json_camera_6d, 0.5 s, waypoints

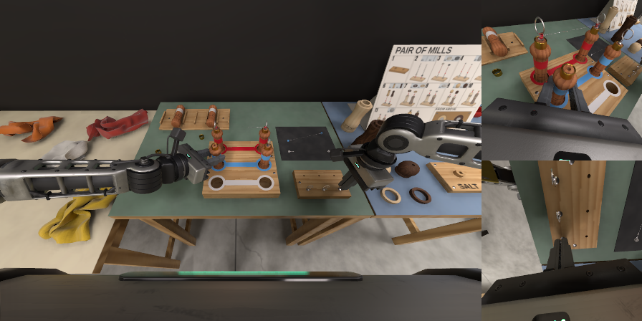R 311 73 480, 0 60 80, -12 -79 60, 1. L -74 -17 499, 62 -24 75, 71 57 -41, 29. Base. Head 0 55. Camera 488, 0 -57 -82
{"right": {"position": [0.311, 0.073, 0.480], "rotation": [-0.992, 0.102, -0.071, -0.125, -0.791, 0.599], "gripper": 0.001}, "left": {"position": [-0.074, -0.017, 0.499], "rotation": [0.330, -0.783, -0.527, 0.712, 0.573, -0.406], "gripper": 0.029}, "base": [0.000, 0.000, 0.000], "head": [0.000, 0.959]}

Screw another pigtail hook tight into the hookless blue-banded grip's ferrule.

{"right": {"position": [0.286, 0.039, 0.440], "rotation": [-0.973, 0.190, -0.133, -0.232, -0.773, 0.590], "gripper": 0.000}, "left": {"position": [-0.074, -0.017, 0.499], "rotation": [0.330, -0.780, -0.532, 0.713, 0.576, -0.401], "gripper": 0.000}, "base": [0.000, 0.000, 0.000], "head": [0.000, 0.958]}
